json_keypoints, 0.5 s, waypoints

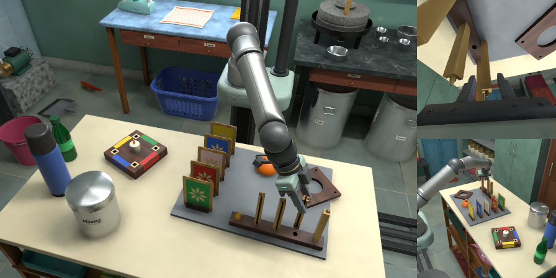R 712 294 146, 11 50 -86, -98 22 0, 42. Camera 1318 181 884, -71 -19 -67, -26 96 1
{"arm": {"points": [699.5, 233.9, 249.4, 742.7, 287.0, 146.0, 682.1, 300.4, 146.2]}}

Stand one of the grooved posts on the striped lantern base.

{"arm": {"points": [699.8, 236.7, 242.5, 723.6, 294.1, 139.3, 702.1, 298.9, 139.3]}}
